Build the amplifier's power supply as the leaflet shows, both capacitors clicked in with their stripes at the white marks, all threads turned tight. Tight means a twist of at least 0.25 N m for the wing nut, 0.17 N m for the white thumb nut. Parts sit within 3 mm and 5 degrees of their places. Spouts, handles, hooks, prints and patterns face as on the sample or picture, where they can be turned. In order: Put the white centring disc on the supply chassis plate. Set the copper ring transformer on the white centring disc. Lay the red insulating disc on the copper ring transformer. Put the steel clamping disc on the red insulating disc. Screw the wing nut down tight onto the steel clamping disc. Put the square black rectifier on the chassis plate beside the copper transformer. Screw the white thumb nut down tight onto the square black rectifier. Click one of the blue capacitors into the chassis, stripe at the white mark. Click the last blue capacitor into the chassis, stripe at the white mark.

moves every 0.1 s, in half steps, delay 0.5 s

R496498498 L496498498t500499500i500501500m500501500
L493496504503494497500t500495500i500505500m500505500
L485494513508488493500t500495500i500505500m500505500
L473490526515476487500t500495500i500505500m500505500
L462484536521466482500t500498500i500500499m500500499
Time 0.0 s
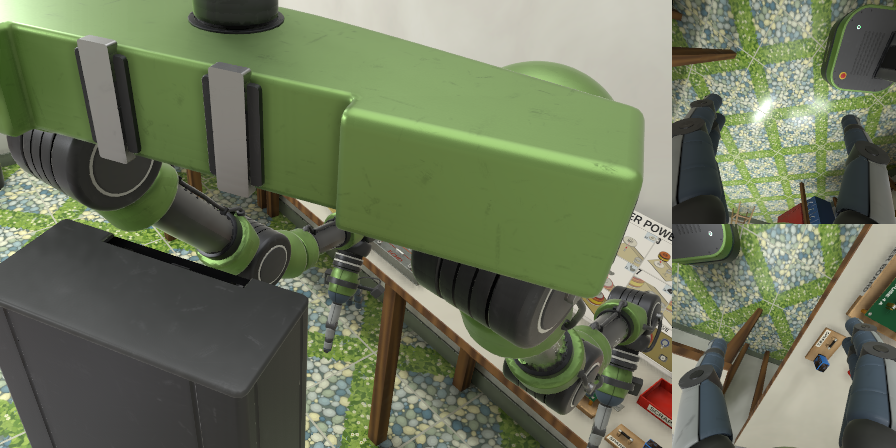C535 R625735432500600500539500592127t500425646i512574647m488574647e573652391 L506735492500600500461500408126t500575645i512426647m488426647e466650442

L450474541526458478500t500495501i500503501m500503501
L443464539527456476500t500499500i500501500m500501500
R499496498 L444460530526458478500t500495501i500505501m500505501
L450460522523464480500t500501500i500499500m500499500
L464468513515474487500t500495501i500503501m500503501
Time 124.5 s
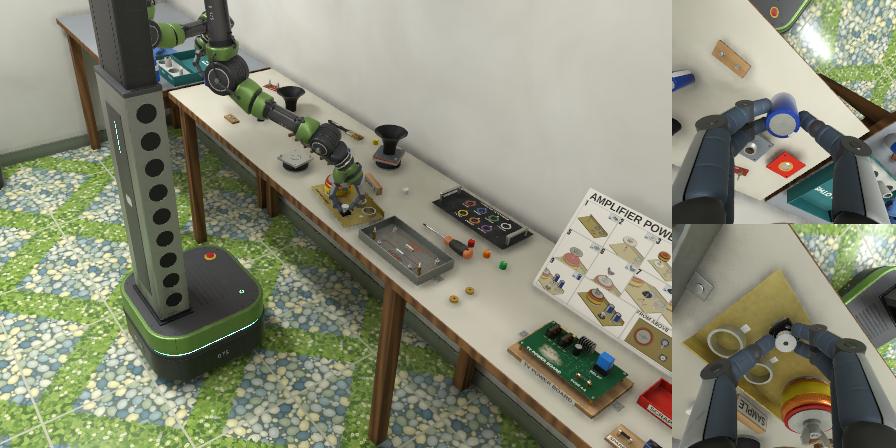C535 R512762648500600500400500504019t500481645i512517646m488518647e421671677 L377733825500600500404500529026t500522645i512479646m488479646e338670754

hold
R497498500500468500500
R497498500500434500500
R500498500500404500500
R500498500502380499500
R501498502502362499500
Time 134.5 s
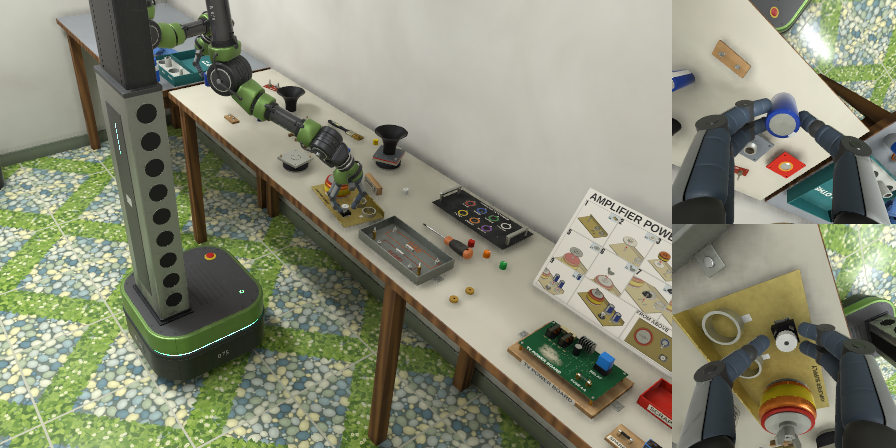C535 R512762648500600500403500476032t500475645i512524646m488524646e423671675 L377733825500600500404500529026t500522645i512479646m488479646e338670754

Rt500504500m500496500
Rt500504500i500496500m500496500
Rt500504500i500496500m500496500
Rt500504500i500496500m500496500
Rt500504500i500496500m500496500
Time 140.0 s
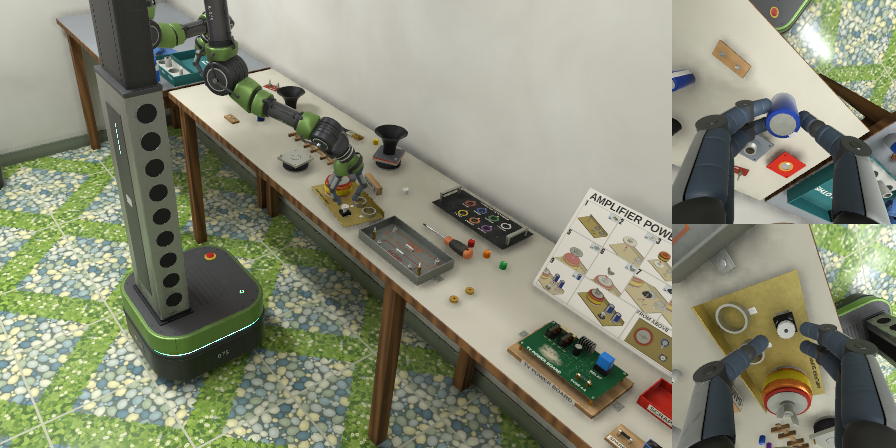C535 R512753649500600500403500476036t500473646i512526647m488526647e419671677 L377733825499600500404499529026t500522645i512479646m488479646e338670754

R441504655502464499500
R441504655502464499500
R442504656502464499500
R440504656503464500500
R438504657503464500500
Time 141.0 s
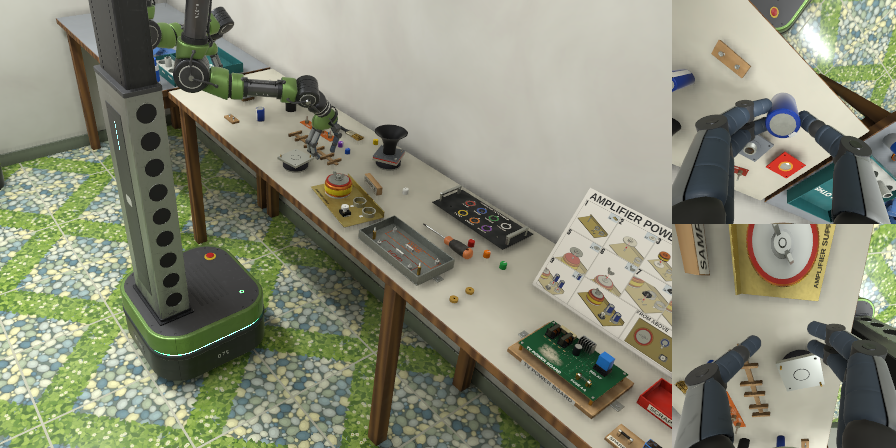C535 R492743703500600499422500438052t500465646i512534647m488534647e396669674 L377733825500600500404500529026t500522645i512479646m488479646e338670754

R419502650501462502500
R415502646504462502500
R411500644506462500500
R408500641509462498500
R405500641509462498500
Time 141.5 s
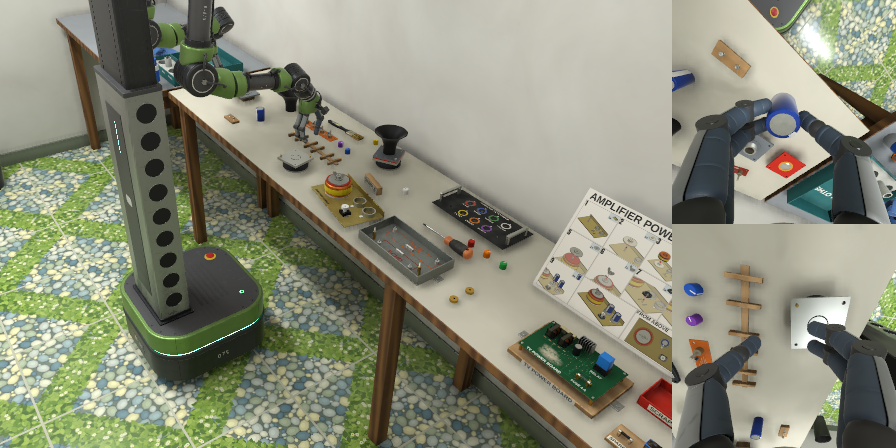C535 R478744733501600499439500421052t500465646i512534647m488534647e401669668 L377733825500600500404500529026t500522645i512479646m488479646e338670754

R403500638506462500500
R404498639501462502500
R403498638497462503500 L499498498
R402498641495462504500
R403500638497462503500
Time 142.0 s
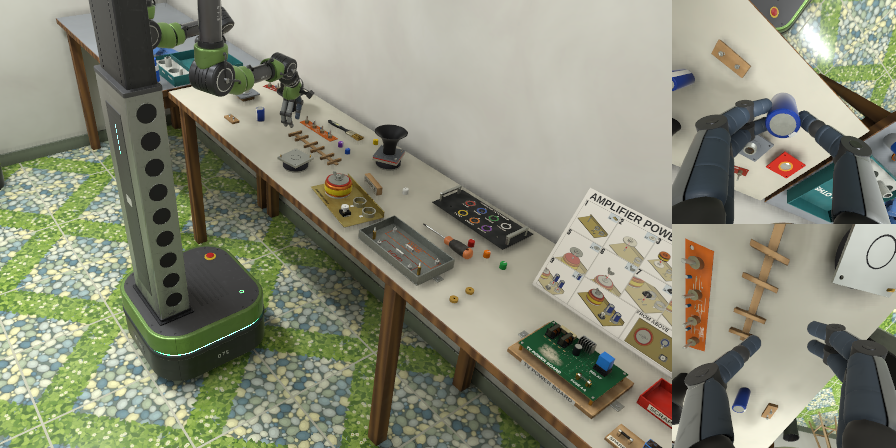C535 R462744762501600501462501408052t500465646i512534647m488534647e412671672 L377733825500600500404499529026t500522645i512479646m488479646e338670754

R407502631498464501500
R417506615500468500500
R441516581501476502500
R466526543501486502500
R486526515
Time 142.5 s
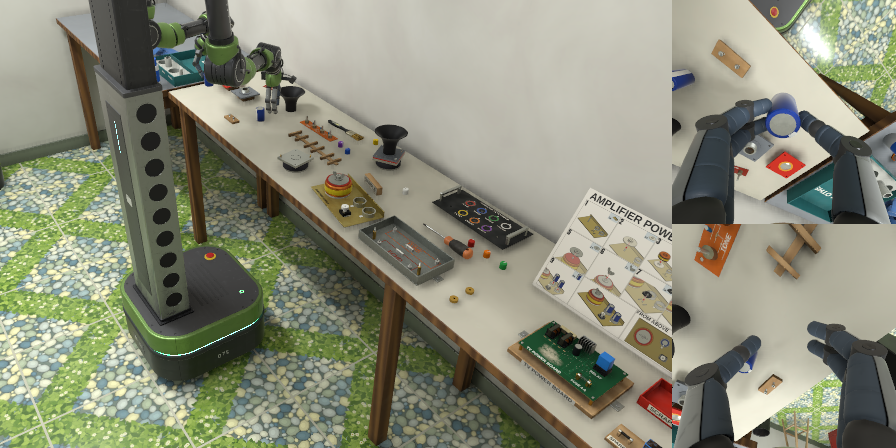C535 R443745789501600501487501401052t500465646i512534647m488534647e418670690 L377733825500600500404500529026t500522645i512479646m488479646e338670754

R497520503
R499510498
hold
hold
R499500498
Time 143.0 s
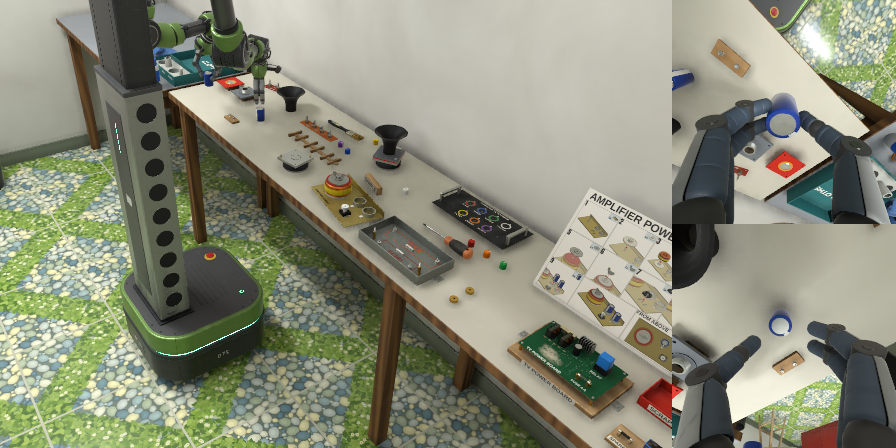C535 R428747810500600500507500400052t500465646i512534647m488534647e419665711 L376733826500600500404500529026t500522645i512479646m488479646e338669754

hold
hold
hold
hold
hold
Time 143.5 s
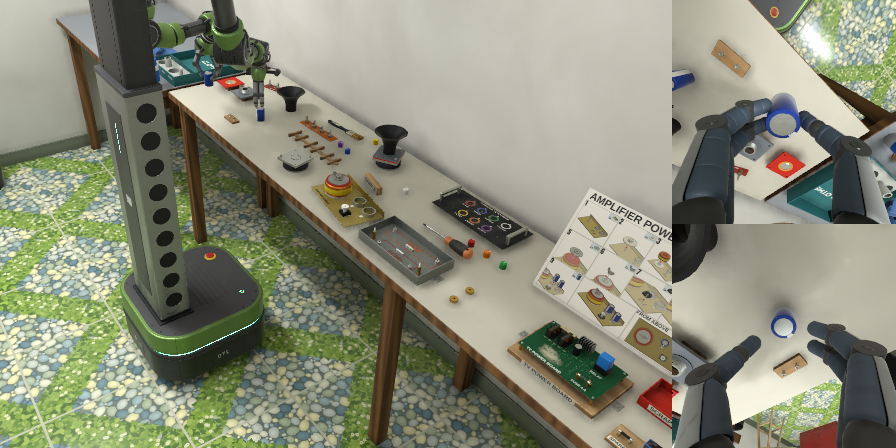C535 R428750811500600500508500400052t500465646i512534647m488534647e419665713 L377733825500600500404500529026t500522645i512479646m488479646e338669754

R502498496
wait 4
R500514497
R502530496
R502548496
R503558497t500505500i500496500m500495500
R503554497i500495500m500494500
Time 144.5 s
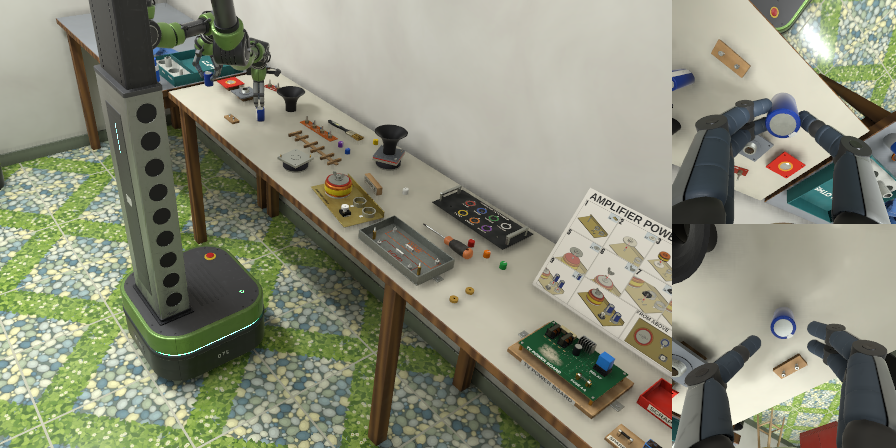C535 R428750811500600500508500400052t500465646i512534647m488534647e419665712 L377733825500600500404500529026t500522645i512479646m488479646e338669754

R502540499t500505500i500495500
R500524497t500506500i500495500m500494500
Rt500506500i500495500m500494500 Lt500485495m500512496
Rt500506500i500495500m500494500
Rt500506500i500495500m500494500
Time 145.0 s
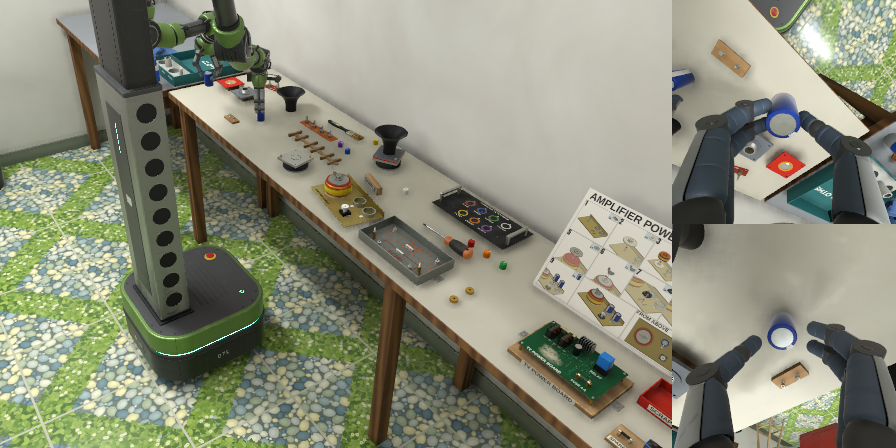C535 R428758811500600500508500400048t500467646i512532647m488532647e420663716 L377733825500600500404500529026t500522645i512479646m488479646e338669754

Rt500506500i500495500m500494500
Rt500500499i500495500m500499499
Ri500498500
Rt500519493i500488496m500484495
Rt500535483i500477490m500472489
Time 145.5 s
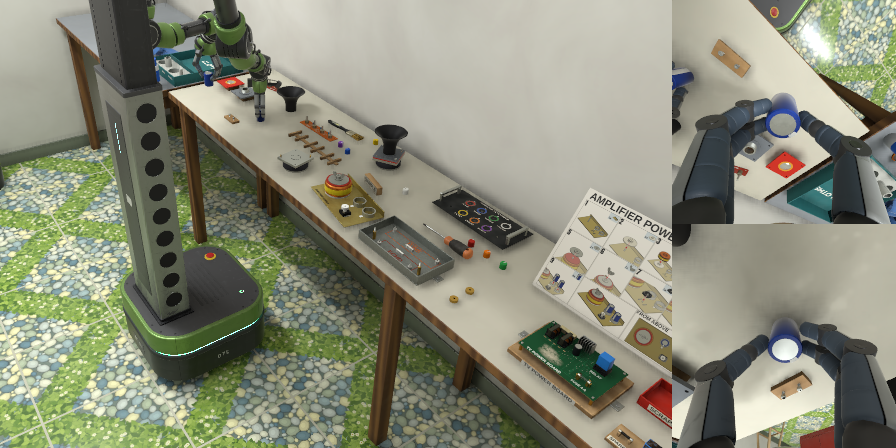C535 R428762811500600500508500400032t500476646i512525647m488524647e420662719 L376733825500600500404500529026t500522645i512479646m488479646e338669754

Rt500534483i500476490m500472489
Rm500472488
Rt500531484i500475489
R500490497m500471488
R500474497t500532484i500474489
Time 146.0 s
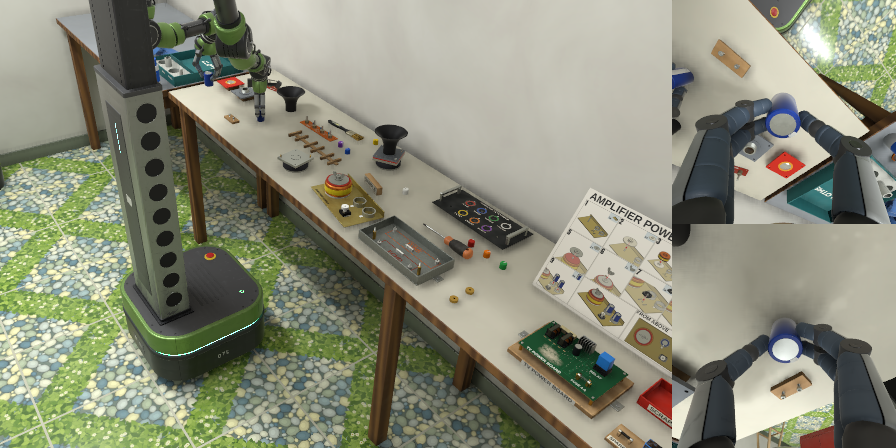C535 R428762811500600500508500400027t500478645i512521646m488522647e420662719 L377733825500600500404500529026t500522645i512479646m488479646e338669754

R500448497t500533483i500473488m500470487
R500418497m500469487
R504390489t500535480i500471486m500467485
R511374470500502500500t500539477i500468484m500464483
R524384439500506500500t500541474i500466482m500462481
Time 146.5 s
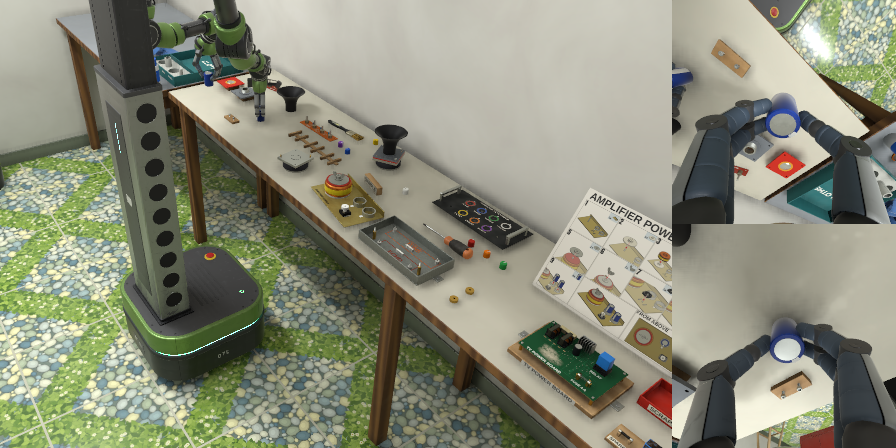C535 R428761811500600500508500400025t500480644i512521646m488522647e420662719 L377733825500600500404500529026t500522645i512479646m488479646e338669754

R539414405499510498500
R550448377499512498500
R556472361498514501500
R556484361498512501500
R553488366498512501500
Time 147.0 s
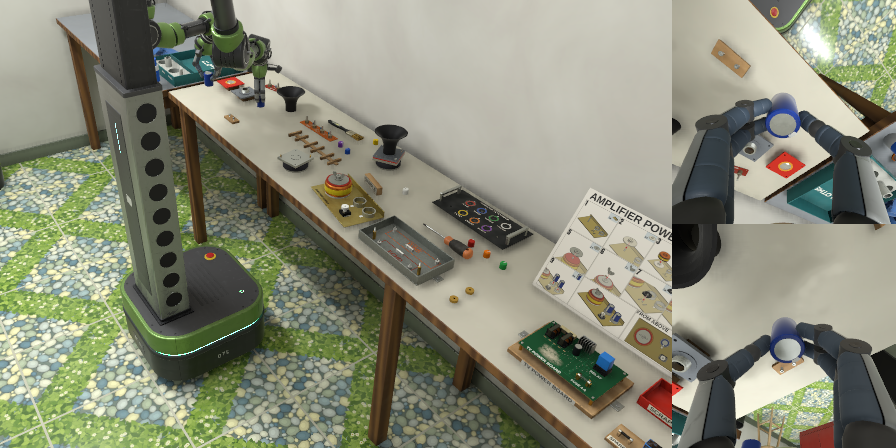C535 R429743809500600501507501400025t500480644i512521646m488522647e419666710 L376733825500600500404500529026t500522645i512479646m488479646e338669754

R545492387499510498500
R533494413499508498500
R521496442499506498500
hold
R504498486
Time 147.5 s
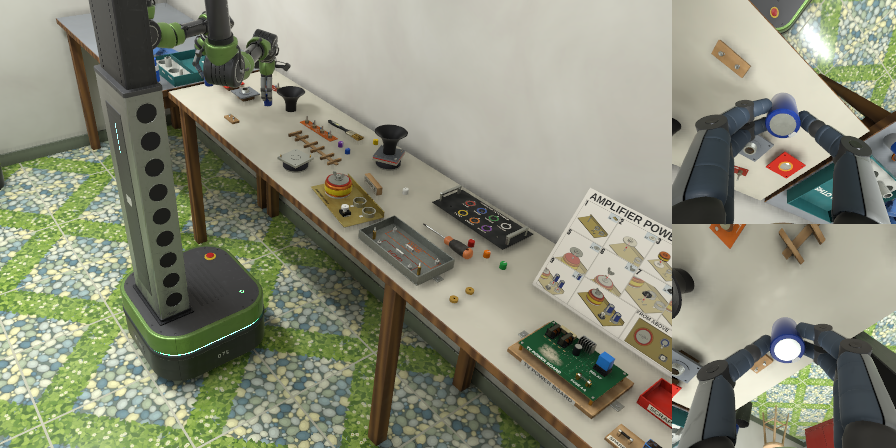C535 R440734785500600500499500400025t500480644i512521646m488522647e417671686 L377733825500600500404500529026t500522645i512479646m488479646e338669754

hold
hold
hold
B501498498
B504490492
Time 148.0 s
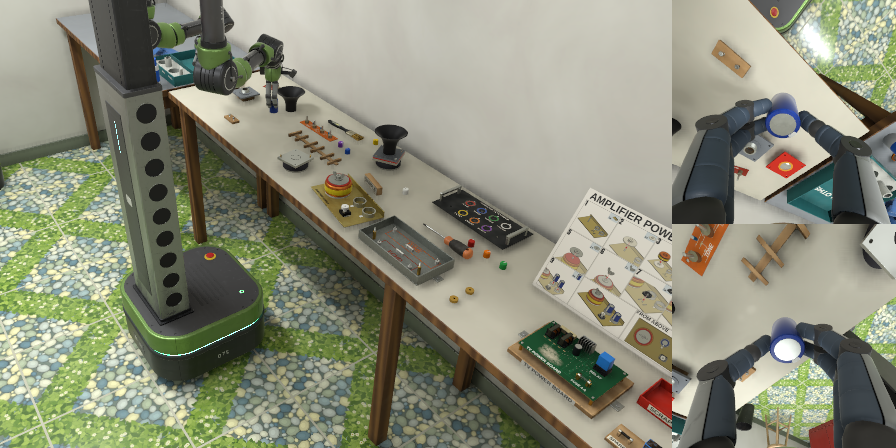C535 R445733771500600500494500400025t500480644i512521646m488522647e413671673 L377733825500600500404500529026t500522645i512479646m488479646e338670754

B509479482
B513467472
Rt500540476i500465482 B517458463
B520449456
B522442450
B523437446
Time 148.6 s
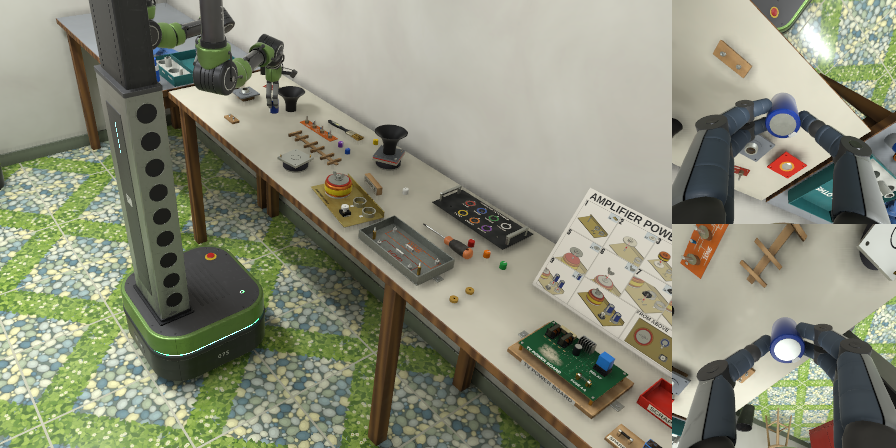C535 R447733770500600499493499400025t500480644i512521646m488522647e414671672 L378733825500600500404500529026t500522645i512479646m488479646e340670754

B524435444
B524436444
B523438446
B521442449
R497498500 B520447454
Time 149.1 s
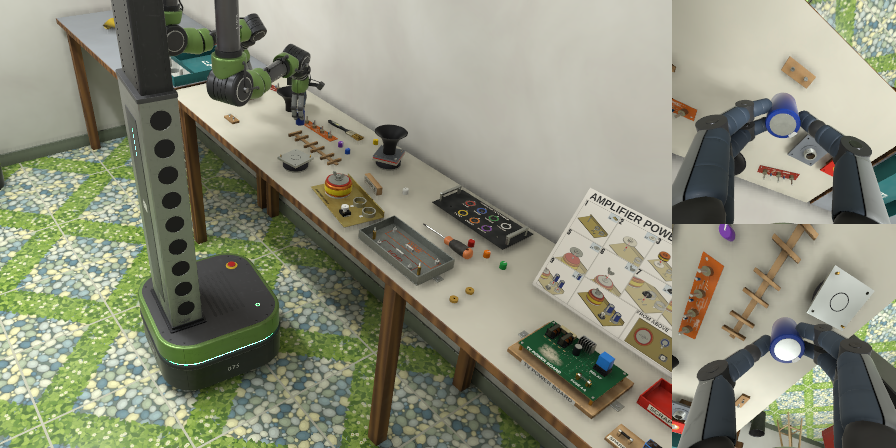C535 R475733745500600500480500402025t500480644i512521646m488522647e428671652 L414733809500600500409500542026t500522645i512479646m488479646e366669744

B517455461
B514465470
B510477479
B505488489
hold
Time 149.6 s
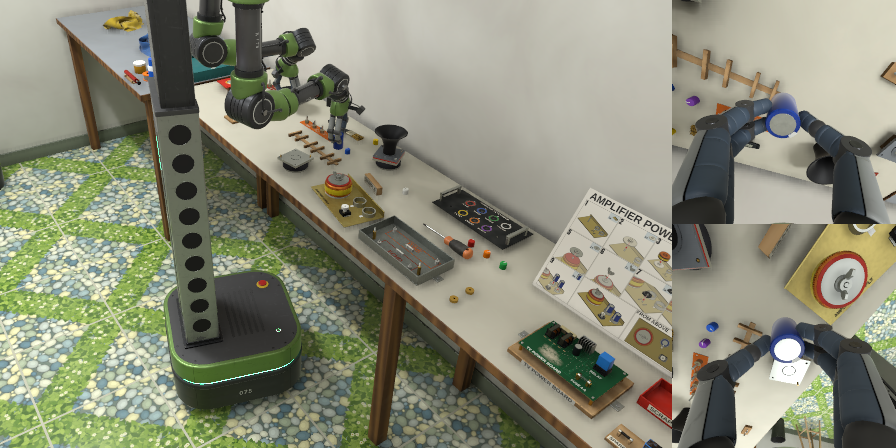C535 R507733703500600500461500408025t500480644i512521646m488522647e444671621 L461733777499600500419499559026t500522645i512479646m488479646e400669723

hold
Ri500465481
hold
hold
hold
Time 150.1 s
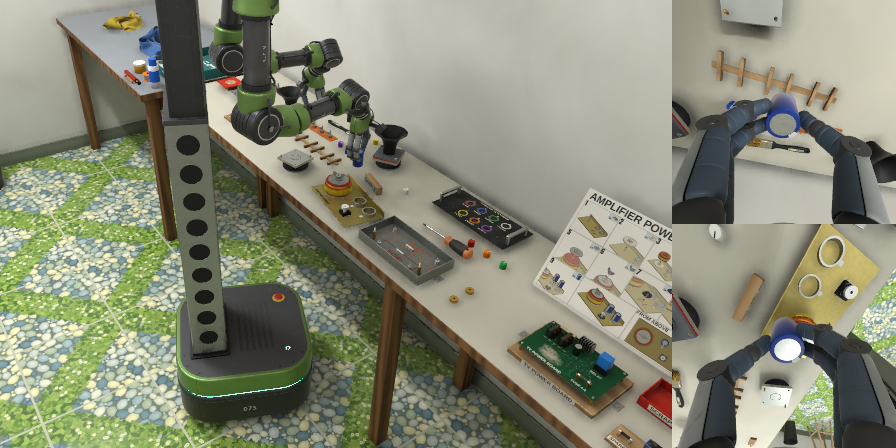C535 R521733679500600500452500412025t500480644i512521646m488522647e450671605 L482733757499600501425499567026t500522645i512479646m488479646e416669710

hold
hold
hold
R499498498
R504502483500494500500
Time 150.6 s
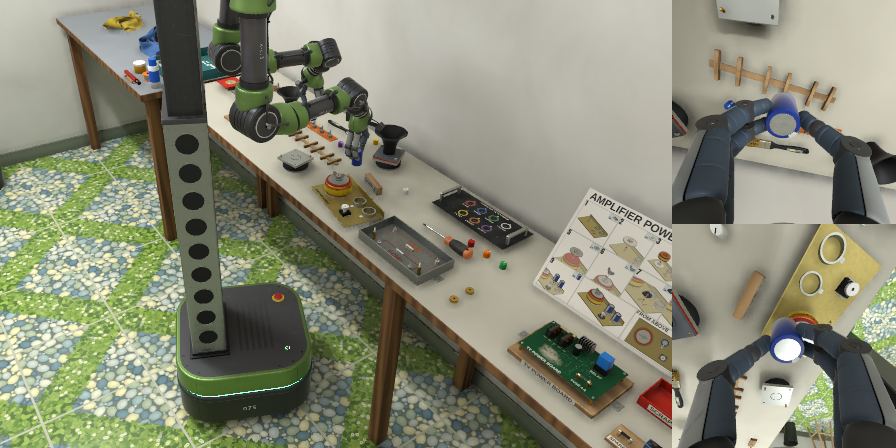C535 R520733680500600499452500412025t500480644i512521646m488522647e449671605 L481733759500600500425500567026t500522645i512479646m488479646e416670710

R511504461500486500500
R521510426500472500500
R528516396500460500500
R537528372500452500500
R538542364502448499500
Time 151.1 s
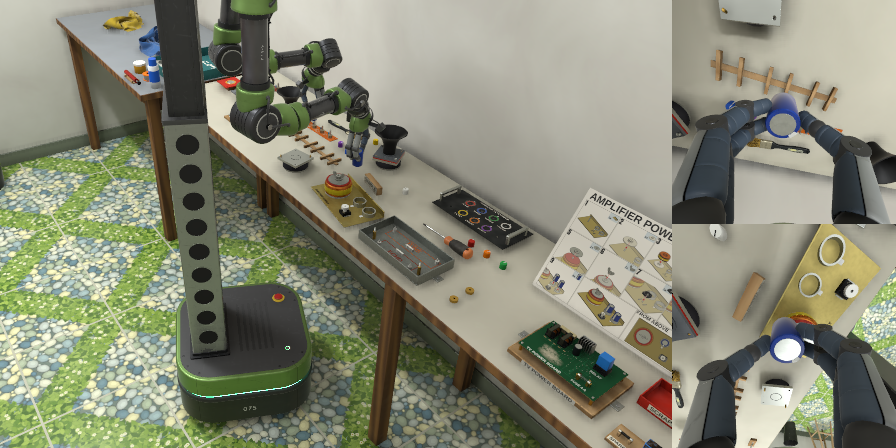C535 R520733680500600500452500412025t500480644i512521646m488522647e449671605 L481733758500600500425500567026t500522645i512479646m488479646e416669710

R532568385502456499500
R524588415502466499500
R513588451
R506570476499490498500t500539477i500464480
R502544493
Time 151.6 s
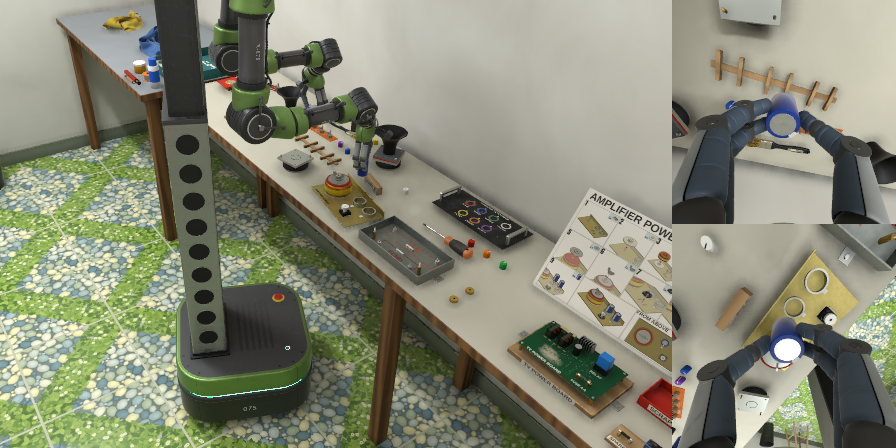C535 R525736665500600499470499405025t500480644i512521646m488522647e446671604 L481733758500600500425500567026t500522645i512479646m488479646e416670710

R499524498
hold
R499504498 Li500513496m500511497
hold
hold
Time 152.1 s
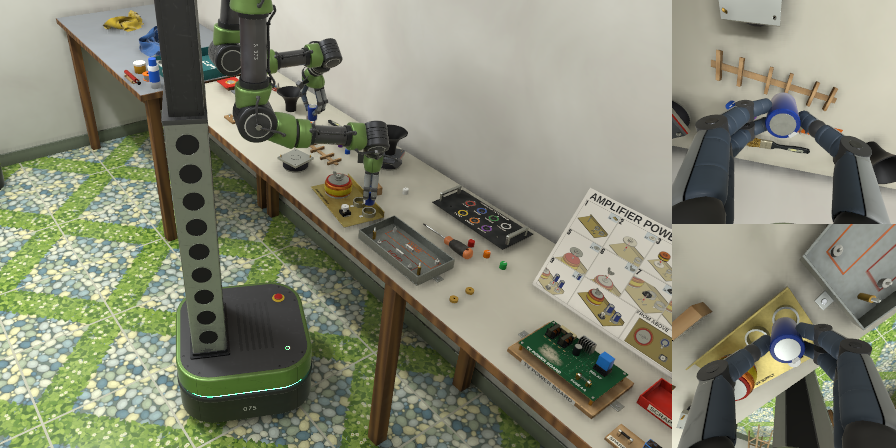C535 R530751649500600501491501400025t500480644i512521646m488522647e449671608 L481733758500600500425500567026t500522645i512479646m488479646e416670710

hold
hold
hold
R498502501497498503500
R500506503494496502500
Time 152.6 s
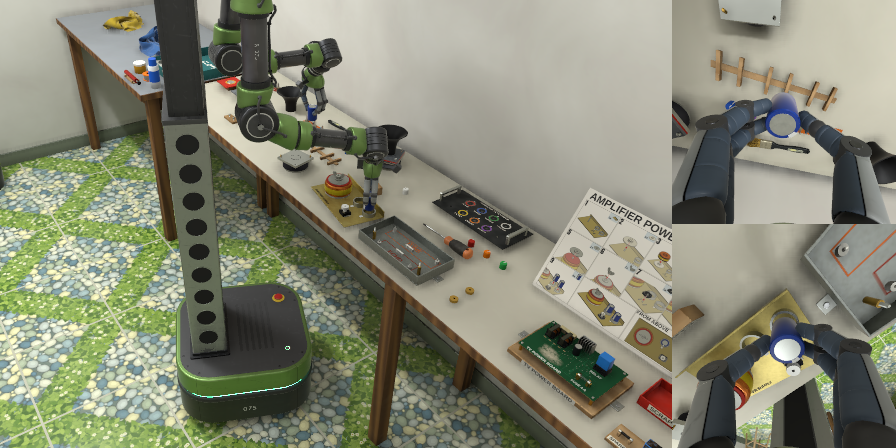C535 R530754649500600500492500400025t500480644i512521646m488522647e450671608 L481733758500600500425500567026t500522645i512479646m488479646e416670710

R500512503493496504500
R500514503494496502500
R498518501496498501500
R498520501
R499520498
R499522498
R499522498
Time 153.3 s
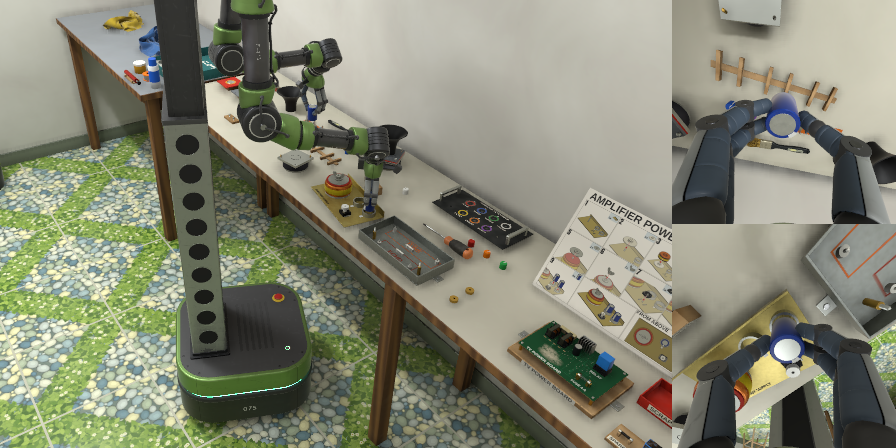C535 R530755649499600498493497400025t500480644i512521646m488522647e452671608 L481733758500600500425500567026t500522645i512479646m488479646e416670710

R499522498
R497524500
R496530498
R499532498t500541474i500467484m500463482
R499532498
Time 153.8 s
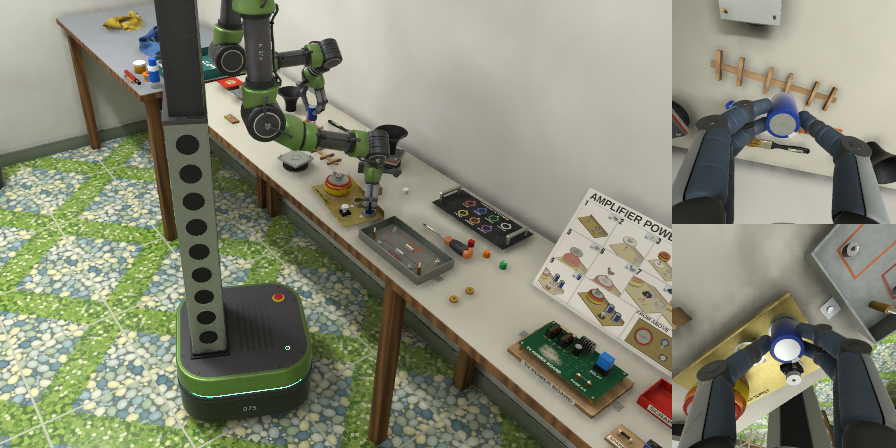C535 R530759649498600496494495400025t500480644i512521646m488522647e454671609 L481733758500600500425500567026t500522645i512479646m488479646e416669710

hold
hold
R499526496
R498518494
R499512496
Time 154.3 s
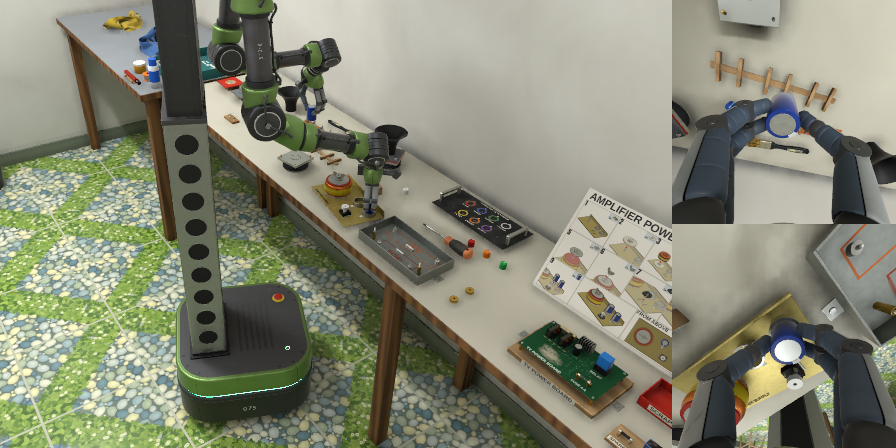C535 R530761649499600496494496400024t500481643i512521645m488522646e455671609 L480733758500600500425500567026t500522645i512479646m488479646e416669710

R499504496
R499502496
R499500496
hold
hold
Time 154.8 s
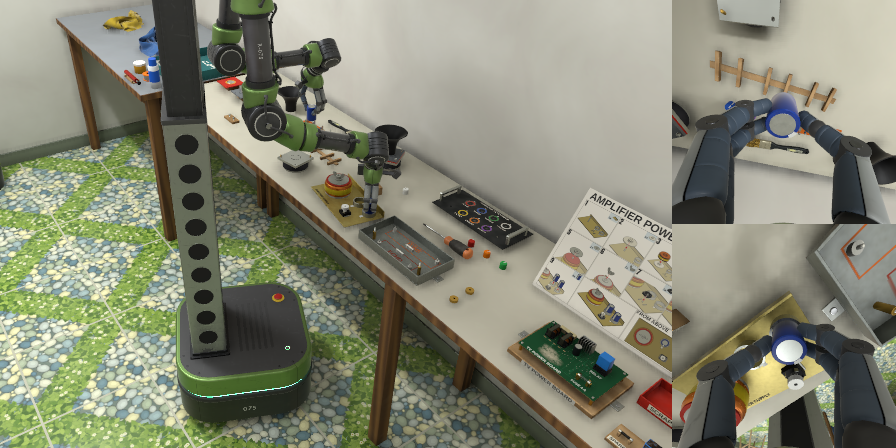C535 R530761650499600495494495400024t500482643i512522645m488523646e455671610 L480733758500600500425500567026t500522645i512479646m488479646e416669710

hold
R499498496
R500496497
hold
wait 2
Rt500522490i500481494m500480493 L498498494506498492500
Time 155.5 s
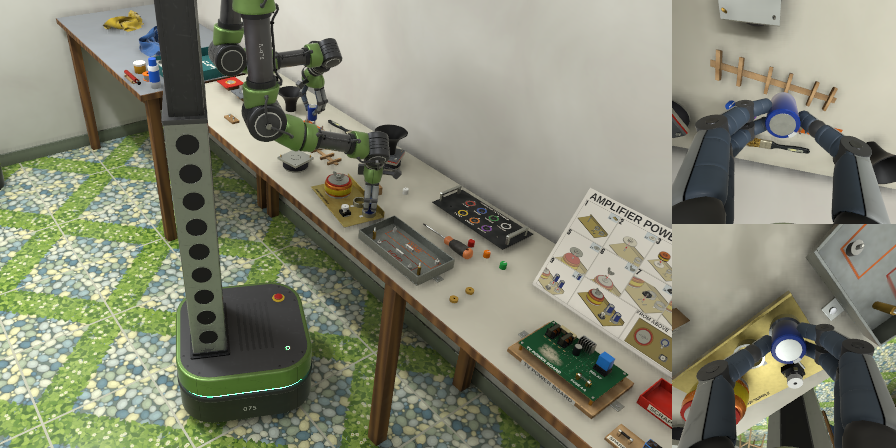C535 R530760649498600495494495400024t500481643i512522646m488523646e454671609 L481733758500600500425500567026t500522645i512479646m488479646e416670710

R500494497t500501500i500499500m500499500 L501500486511494482500
Rt500499500i500501500m500501500 L510502462516480470500
R499492498t500498500i500503500m500502500 L523502435514464461500
R499480498t500498500i500503500m500503500 L537504399503444458500
R497460497t500494500i500507500m500506500 L547506374490430458500
R498430491500502500500t500491500i500505500 L555508359473420463500
R499406480500506500500t500493501 L558508351461418468500
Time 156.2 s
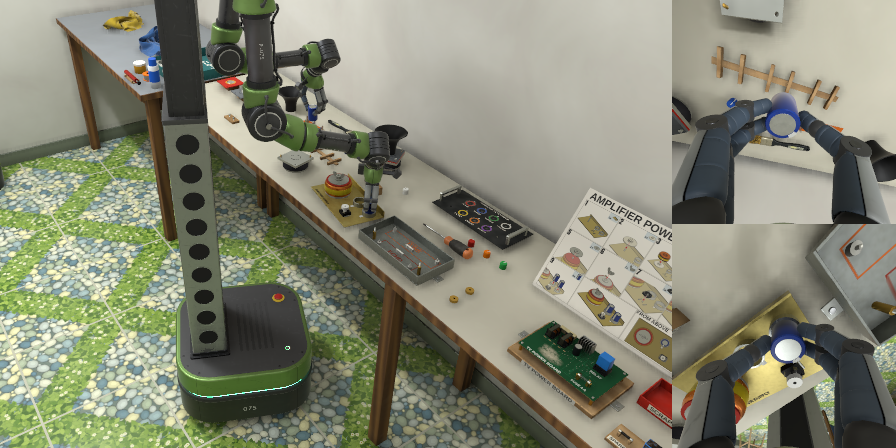C535 R530760649498600495494495400028t500479644i512523646m488524647e454671609 L481733757504600504424501565026t500522645i512479646m488479646e414669710

R501408443502520499500i500502500 L560506350452416478500
R504424404504532499500 L561506348448418489500
R506452376506542498500 L563506347449418502500
R506470370506544498500 L566506347452418512500
R505484390503538497500 L567504346457416521500
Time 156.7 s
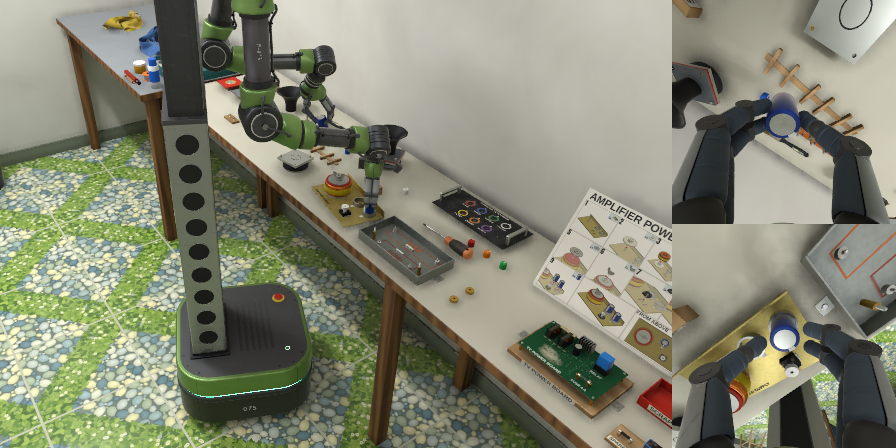C535 R530753649499600496493496400042t500471644i512529646m488530647e452671609 L491735737529595510408525529026t500522645i512479646m488479646e406667713

R504492417502528499500 L569504347464414529500
R502496451500516500500 L567504346472412532500
R500498476500508500500 L567506346479412534500
L567512346486412533500
L564524351494416532500
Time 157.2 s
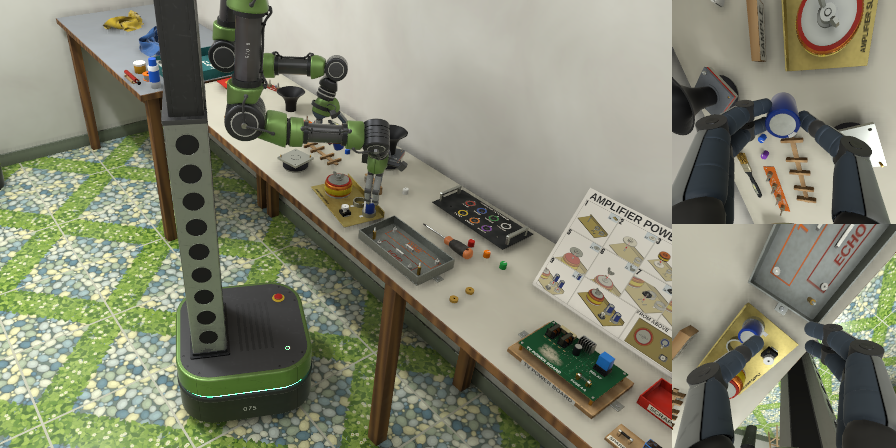C535 R532740629499600500471499404046t500468645i512531646m488531647e443670608 L503736707531595498410528466026t500522645i512479646m488479646e415670718

L554552376500430527500
L539578408503448521500
L522582446502468511500
L510568475
L505542493500494500500
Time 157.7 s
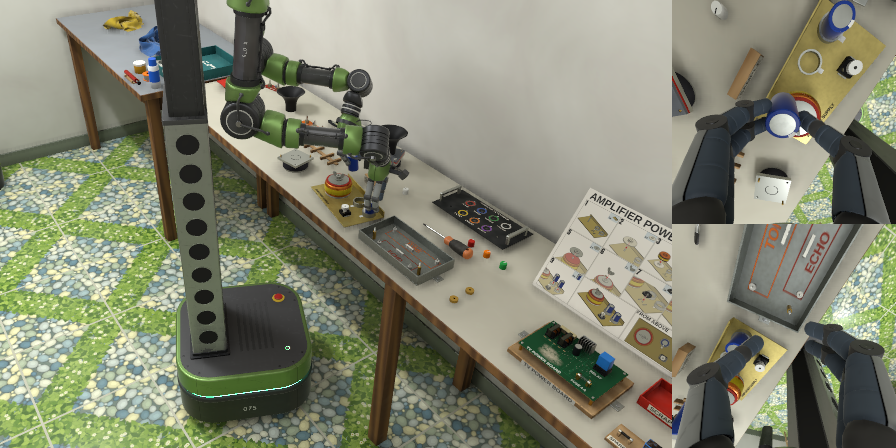C535 R532740621499600500462500408046t500468645i512531646m488531647e441670610 L517738677512599497443504418026t500522645i512479646m488479646e435671716

L501524502
L501510502
hold
L498502501
hold
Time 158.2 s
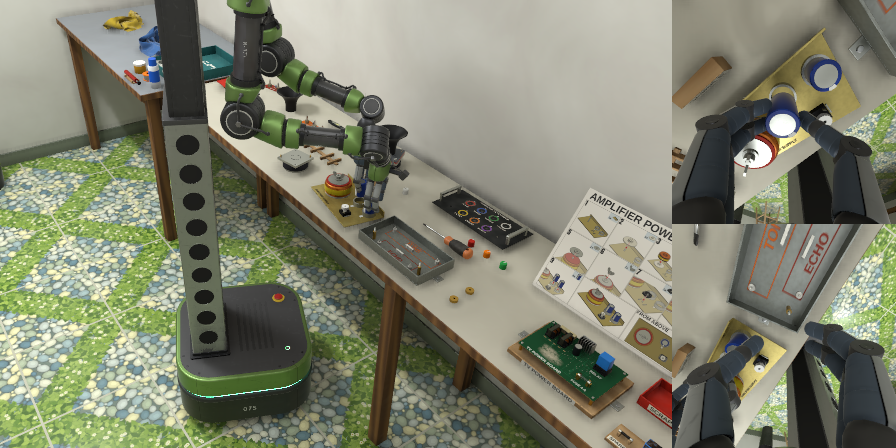C535 R532740621500600500462500408046t500468645i512531646m488531647e440670610 L523752662500600500469500405026t500522645i512479646m488479646e452668709

hold
hold
hold
hold
hold
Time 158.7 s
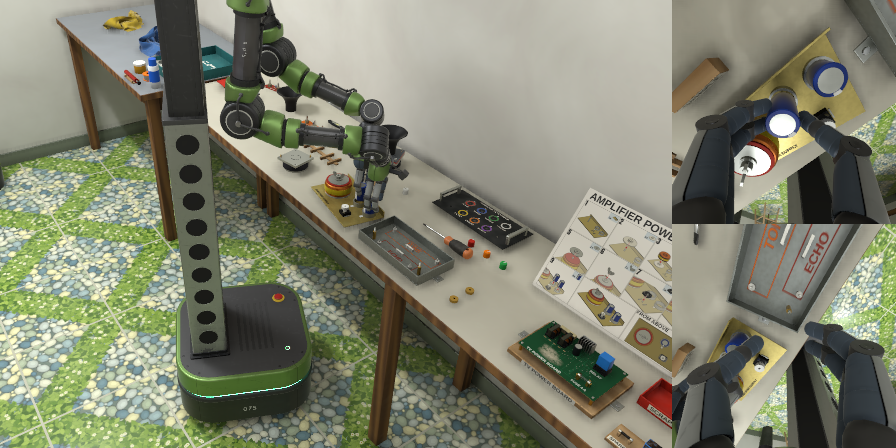C535 R532740621500600500462500408046t500468645i512531646m488531647e440670610 L523754662500600500469500405026t500522645i512479646m488479646e453668708

R498500501
hold
hold
R498498501
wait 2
L497504500498502501500t500474488i500521491m500520492
L497508500t500461477i500532484m500531485
L497514500500502503500t500459474i500534482m500534483
L496516501t500460475i500535482
L498516501t500461476
L498516501
L500516500
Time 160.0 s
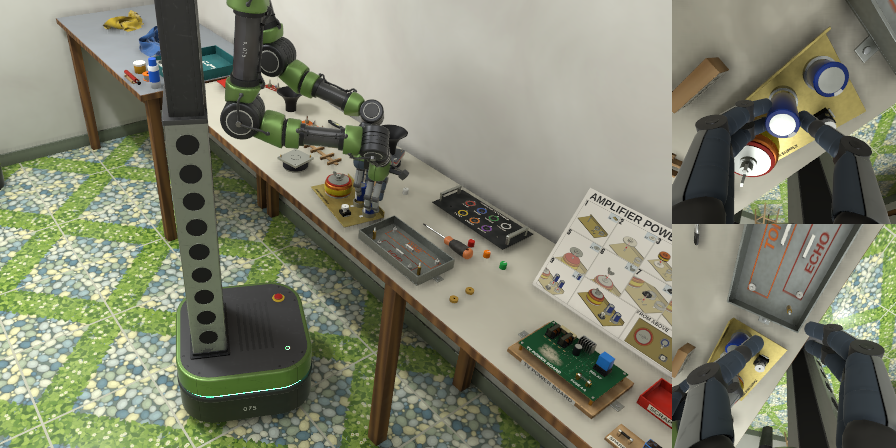C535 R532740621500600500462500408046t500468645i512531646m488531647e441670610 L523755662500600500469500405026t500522645i512479646m488479646e453668708

L497518500
L497518500
L497520500
L498522501
L497528503
